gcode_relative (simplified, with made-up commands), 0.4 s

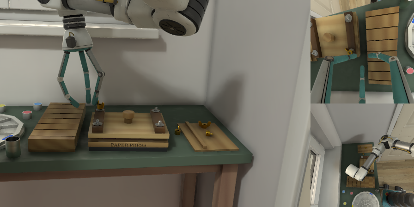R 483 -167 79, -8 -16 -98, 44 88 -18, 42, tips 0 -27 199, 24 14 200, -25 14 200. Base. Camera -451 -381 380, 95 2 -30, 4 -100 5

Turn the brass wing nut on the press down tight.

G91 G1 X-17.2 Y-27.8 Z0.2 A0.0 B0.0 C0.0 S42.0
M100 (thumb) 0.0 -2.5 0.5
